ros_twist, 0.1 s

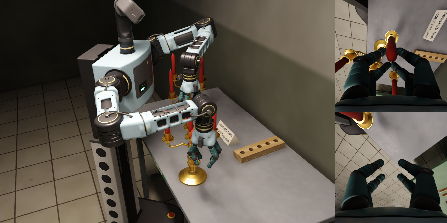R 464 -320 1061, -1 0 -100, 100 -5 -1, 28, tips 19 -22 131, 19 22 131, -19 22 131, -19 -22 131. L 314 34 1071, -2 0 -100, 61 79 -1, 17, tips 19 17 131, 19 -16 131, -19 -8 131, -19 6 132. Base. Camera 707 -1271 1828, -31 81 -50, 94 32 -7

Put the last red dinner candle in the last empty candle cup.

right_twist: {linear: {x: 0.000, y: 0.000, z: 0.000}, angular: {x: 0.00, y: 0.00, z: 0.00}}
right_gripper: {position: 0.028}
right_thumb: {thumb_x: 0.000, thumb_y: 0.000, thumb_z: 0.000}
right_index: {index_x: 0.000, index_y: 0.000, index_z: 0.000}
right_middle: {middle_x: 0.000, middle_y: 0.000, middle_z: 0.000}
right_ring: {ring_x: 0.000, ring_y: 0.000, ring_z: 0.000}
left_twist: {linear: {x: 0.000, y: 0.000, z: 0.000}, angular: {x: 0.00, y: 0.00, z: 0.00}}
left_gripper: {position: 0.027}
left_thumb: {thumb_x: 0.000, thumb_y: 0.049, thumb_z: 0.001}
left_index: {index_x: 0.000, index_y: -0.045, index_z: 0.002}
left_middle: {middle_x: 0.000, middle_y: -0.070, middle_z: 0.002}
left_ring: {ring_x: 0.000, ring_y: 0.074, ring_z: 0.002}
cmd_vel: {linear: {x: 0.000, y: 0.000}, angular: {z: 0.00}}
